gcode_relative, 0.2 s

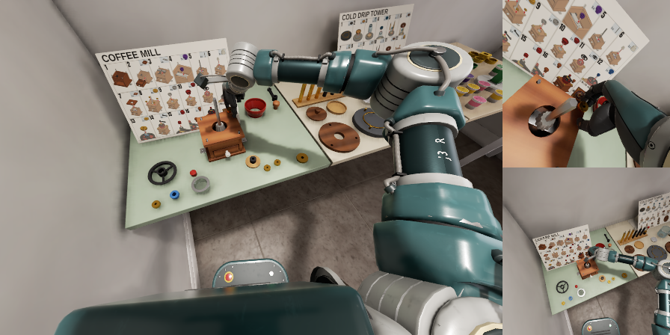R 625 29 122, 0 1 -100, 97 26 0, 32, tips 15 25 124, 25 73 126, 7 72 126, -10 40 66, -21 39 59. Base. Camera 124 -5 514, 54 -4 -84, -7 -100 0

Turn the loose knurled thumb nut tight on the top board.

G91 G1 X17.3 Y5.7 Z0.0 A0.0 B0.0 C0.0 S28.4
M100 (base) 0.1 -0.1 -0.1
